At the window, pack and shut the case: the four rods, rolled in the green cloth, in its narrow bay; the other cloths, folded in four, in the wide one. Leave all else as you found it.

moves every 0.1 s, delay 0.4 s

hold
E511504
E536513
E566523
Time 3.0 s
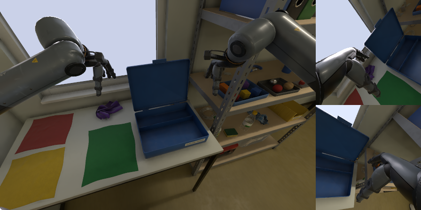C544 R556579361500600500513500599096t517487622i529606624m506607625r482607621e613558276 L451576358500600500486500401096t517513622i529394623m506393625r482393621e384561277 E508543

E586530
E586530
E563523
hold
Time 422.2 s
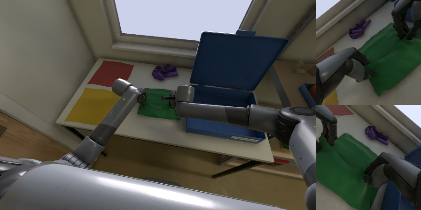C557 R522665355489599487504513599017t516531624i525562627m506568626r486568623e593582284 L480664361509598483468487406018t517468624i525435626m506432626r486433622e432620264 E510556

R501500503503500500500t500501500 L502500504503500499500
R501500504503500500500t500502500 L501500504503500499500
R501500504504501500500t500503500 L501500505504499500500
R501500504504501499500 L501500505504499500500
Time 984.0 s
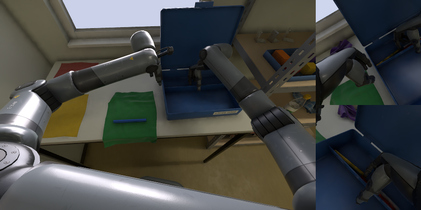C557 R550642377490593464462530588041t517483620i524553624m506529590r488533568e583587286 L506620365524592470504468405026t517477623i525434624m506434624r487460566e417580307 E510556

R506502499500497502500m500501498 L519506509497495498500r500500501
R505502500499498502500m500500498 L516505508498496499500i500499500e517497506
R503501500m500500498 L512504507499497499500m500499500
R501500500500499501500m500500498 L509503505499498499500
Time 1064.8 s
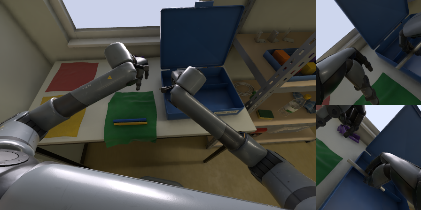C557 R523625354504599512489488599007t517535623i525559625m506558625r486543557e584609263 L487617366512599501475504403053t509527615i524450622m506464573r488467567e405593287 E510556

R472503478502500501500 L466499491503503500500
R471503478 L466499491502503500500
R471504478501500500500 L466498491502502500500
R472505478502500500500 L466498491503502500500
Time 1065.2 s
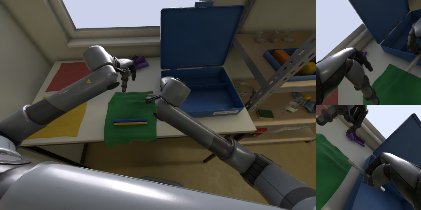C557 R510626346504599515489485598007t517535623i525559625m506558625r486543557e578612261 L472616363512599504471508405053t509527615i524450622m506464573r488467567e393589277 E510556

R472505478502500500500e487503498 L466499491503503500500
R472506477502500500500 L466499492502502500500
R473508478502500500500 L466499492502501500500
R475512478502500500500 L466500493502501500500
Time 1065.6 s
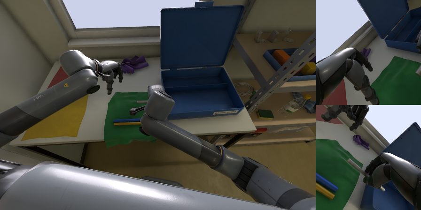C557 R496628335503598518489482598007t517535623i525559625m506558625r486543557e571615259 L455616359512599509467512406053t509527615i524450622m506464573r488467567e384582264 E510556

R475515478502500501500 L466500493502501501500
R476517478502499501500 L465500494502500501500
R477517479502499500500 L466500494502499500500
R481516481502500500500 L470500495502499500500
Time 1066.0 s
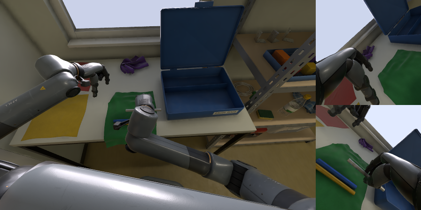C557 R484631326503598521490479597007t517535623i525559625m506558625r486543557e565617258 L440615355513598512464516408053t509527615i524450622m506464573r488467567e379576251 E510556

R483514483e492502497 L473500496502500501500
R487512487501500501500 L480500497
R491508492 L487500498
R496504496 L493500499
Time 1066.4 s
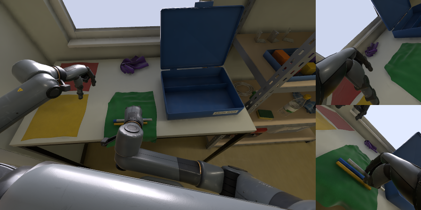C557 R474638317503597525489476596007t517535623i525559625m506558625r486543557e560619254 L426615353513598516464519409053t509527615i524450622m506464573r488467567e378572241 E510556

hold
hold
hold
hold
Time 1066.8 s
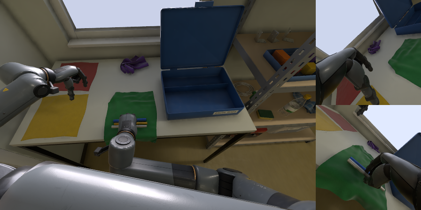C557 R469642312502596526490474596007t517535623i525559625m506558625r486543557e557620253 L418615352512598517464520409053t509527614i524450622m506464573r488467567e378571236 E510556

hold
R500501500
R501502500
R501503499
R501504499499500499500
R500505500
R500505500499500500500
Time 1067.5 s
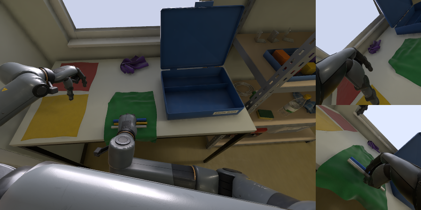C557 R469643312502597526490474596007t517535623i525559625m506558625r486543557e557620253 L418615352512598517464520409053t509527614i524450622m506464573r488467567e378571236 E510556

R501505500t500507498i500495498
R501506500499500500500
R501506500
R501505500499499500500t501509498i500497499
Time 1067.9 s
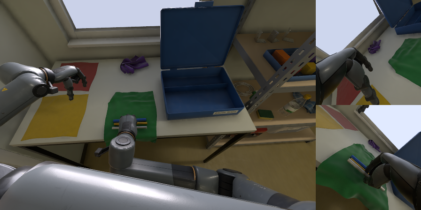C557 R469645312503597525489475596007t517535623i525559625m506558625r486543557e557620252 L418615352512598517464520409053t509527614i524450622m506464573r488467567e377570236 E510556

R500500500500500500500
hold
hold
hold
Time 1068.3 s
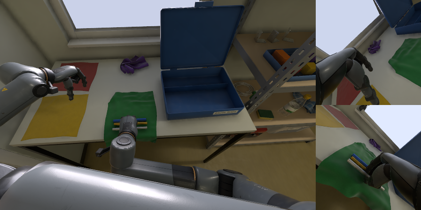C557 R469646312502597524489476597007t516535623i525559624m506558625r486543557e557620252 L418615352512598517464520409053t509527614i524450622m506464573r488467567e377570236 E510556

R501500500
hold
Ri500495499m500494498
Rt500505498i500498499m500497498r500499502
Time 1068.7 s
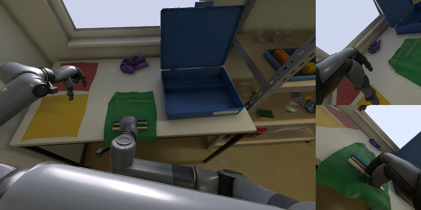C557 R469646312502597524489476597007t517535623i525560625m506558625r486543557e557620252 L418615352512598517464520409054t509527614i524450622m506464573r488467567e378571236 E510556

Rt500499499i500501499m500502499r500498506
Rt500496500i500503500m500505500r500499507
Rt500495500i500503500m500505500r500499506
Ri500503501r500499505
Rt500496501i500501500
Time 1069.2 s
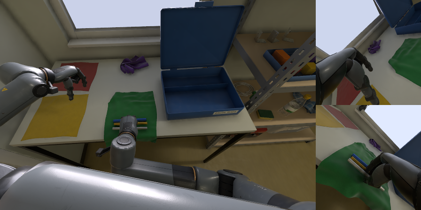C557 R469646312502597524489476597007t517535623i525560625m506558625r487542558e557620252 L418615352512598517464520409054t509527614i524450622m506464573r488467567e378570236 E510556

Rt500496501
hold
hold
hold
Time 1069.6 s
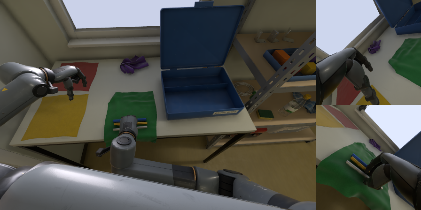C557 R469646312502597524489476597015t517532623i525563625m506563625r487540566e557620252 L418615352512598517464520409054t509527614i524450622m506464573r488467567e377570236 E510556

hold
R500500499501500500500t500492501i500504500m500503500
R499500499502499501500t500488501i501507500m500506500
R499500500503499502500t500487501m500506500
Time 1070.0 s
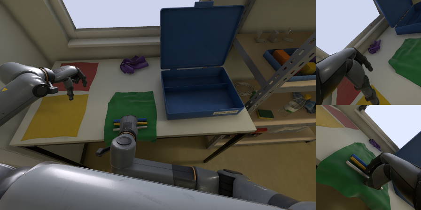C557 R469646312502597524489476597015t517531623i525563624m506564625r487540567e557620252 L418615352512598517464520409054t509527614i524450622m506464573r488467567e377570236 E510556

R498500500504500502500t500488500
R498500499506500502500
R497500499507500502500
R497500500507500502500
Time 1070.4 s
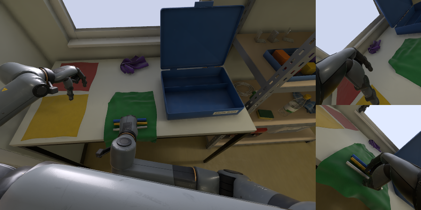C557 R469646312502597526489475596021t517528623i525566624m506566625r487540567e557620252 L418615352512598517464520409054t509527614i524450622m506464573r488467567e378570236 E510556

R497501501507500502500t501496501
R498501502507500502500t501498501
R498501504506501502500t501499501
R498502508505501501500t501500501
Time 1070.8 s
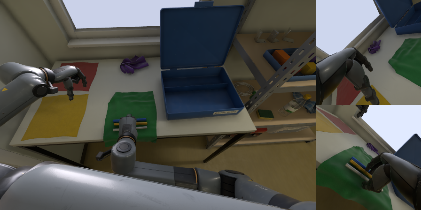C557 R468645312499594533490467594033t516520623i526570624m506570625r487540567e559620252 L418615352512598517464520409054t509527614i524450622m506464573r488467567e377571236 E510556

R498502511504501501500t501501501
R499502511t501501501
R500502509501500500500t501501500
R500502506t501501500
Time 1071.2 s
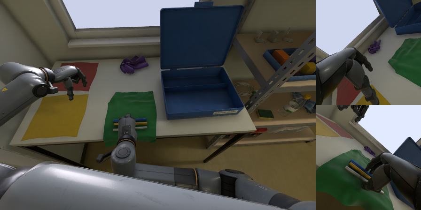C557 R467644313496590542492457590034t516519624i526570624m506570625r487540567e559620252 L418615352512598517464520409054t509527614i524450622m506464573r488467567e377571236 E510556

hold
hold
Rt500501500
hold
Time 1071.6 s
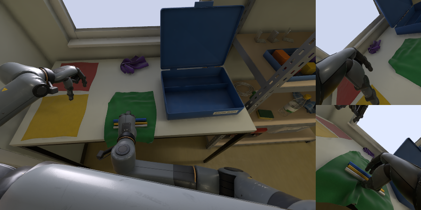C557 R467644317496589545492455589031t517522624i526570624m506570625r487540567e558619253 L418615352512598517464520409054t509527614i524450622m506464573r488467567e377571236 E510556

hold
R501495499t500499500i500501500m500501500
R501487498t500493500i501507500m500507500
R504477500499500500500t500488499i501512500m500512500e502498504
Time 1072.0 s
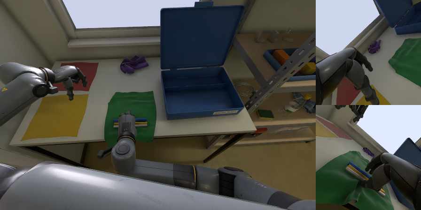C557 R467644317496589545492455589030t517523624i526570624m506570625r487540567e558619254 L418615352512598517464520409054t509527614i524450622m506464573r488467567e377571236 E510556

R509472505497500500500t499488499i501512500m500512500e505497506
R520473514495500500500m500508500e510497506
R529477521492501499500t500496500e515497506
R535482524490501499500
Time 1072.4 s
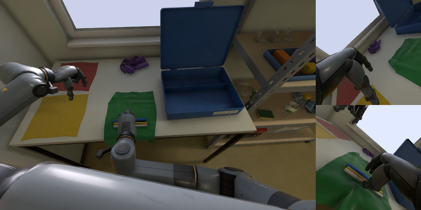C557 R467641317496589545492455589037t517520624i526574625m506574625r487540567e559619253 L418615352512598517464520409054t509527614i524450622m506464573r488467567e378570236 E510556

R537485526490500499500i500501500
R538489526491500499500
R538491526491500499500
R539494525491501499500
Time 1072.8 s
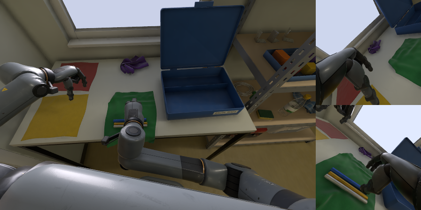C557 R477630323497593536492464593057t517510623i527583624m506584625r487540567e563618256 L418615352512598517464520409054t509527614i524450622m506464573r488467567e378571236 E510556

R539496525492501499500e519493507
R540497524493500499500
R540497524493500499500
R541497524494500500500
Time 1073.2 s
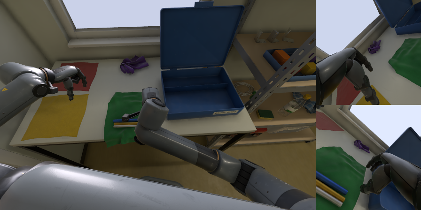C557 R491626332498597524491476597058t517509623i527584624m506584625r487540567e570616258 L418615352512598517464520409054t509527614i524450622m506464573r488467567e378571236 E510556

R540498523494500500500
R541499522494499499500
R541499522494499499500
R541498521495500499500
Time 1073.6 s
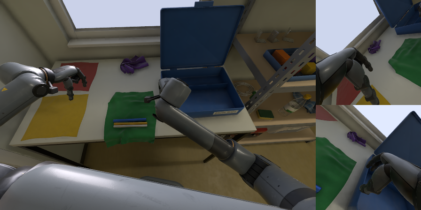C557 R508625343499599512491488599058t517509623i527584624m506584625r487540567e578613261 L418615352512598517464520409054t509527614i524450622m506464573r488467567e377570236 E510556

R542499520495500499500e517487507
R543499519494500500500
R543499518494500500500
R543503517494500499500
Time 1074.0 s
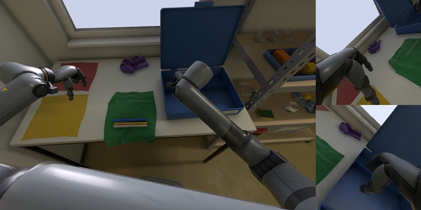C557 R528625353500600501490499599058t517509623i527584624m506584625r487540567e584609263 L418615352512598517464520409054t509527614i524450622m506464573r488467567e377570236 E510556

R543506516494500499500
R542511514494500499500
R539516512495501499500
R527523508
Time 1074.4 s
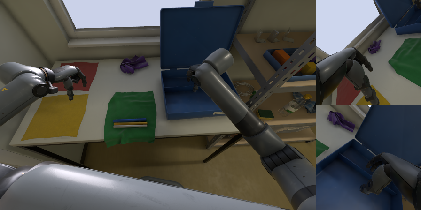C557 R547625361500600492490508599058t517509623i527584624m506584625r487540567e591604265 L418615352512598517464520409054t509527614i524450622m506464573r488467567e377570236 E510556

R516527505499500500500
R506525502
R501518500
R500510499
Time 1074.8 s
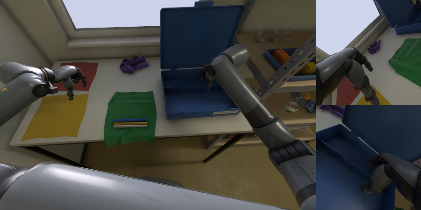C557 R564631366501599484490516598058t517509623i527584624m506584625r487540567e595599268 L418615352512598517464520409054t509527614i524450622m506464573r488467567e377570236 E510556

hold
hold
hold
hold
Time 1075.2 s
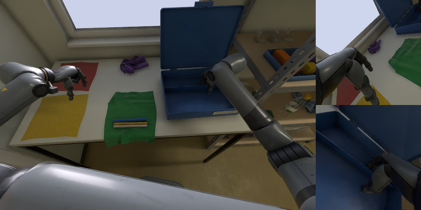C557 R566640367501599483490517598058t517509623i527584624m506584625r487540567e594600266 L418615352512598517464520409054t509527614i524450622m506464573r488467567e377570236 E510556

R499501500499500500500
hold
R499502499
R500504499500500499500
R500505499
R500504499
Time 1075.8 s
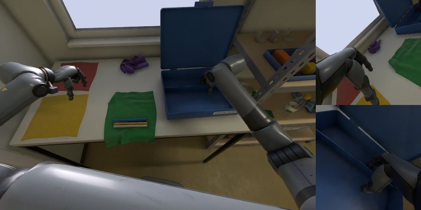C557 R566640367501599483490517598058t517509623i527584624m506584625r487540567e594601266 L418615352512598517464520409054t509527614i524450622m506464573r488467567e377570236 E510556

R500504500
R500500500
hold
hold
